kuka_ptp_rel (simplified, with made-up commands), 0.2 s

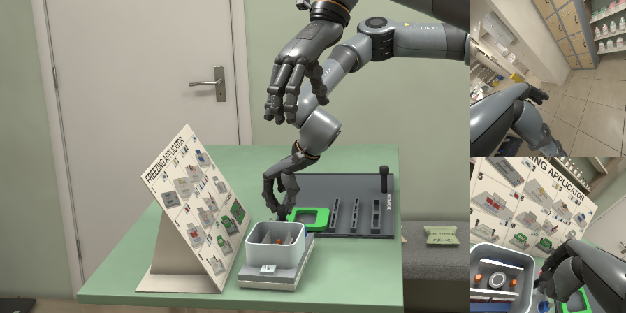R joints 88 43 -94 82 -119 75 -76, 623 -102 120, 1 1 -100, 79 -62 0, 18, tips 16 28 123, 25 61 124, 6 63 124, -14 43 56. L joints 101 82 -72 83 -106 97 -117, 601 337 463, 0 0 -100, -71 -71 0, 96, tips 17 13 122, 29 -106 123, 6 -107 125, -18 -107 121. Torso joints 759. Camera 682 1517 748, 2 -96 -29, -100 0 -7

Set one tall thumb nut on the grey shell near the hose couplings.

R: PTP_REL {A1 -0.17, A2 -4.03, A3 1.00, A4 -5.53, A5 2.40, A6 7.18, A7 7.99}
R: GRIP(2.9)
L: PTP_REL {A1 0.05, A2 0.12, A3 0.04, A4 0.24, A5 0.03, A6 0.09, A7 0.10}
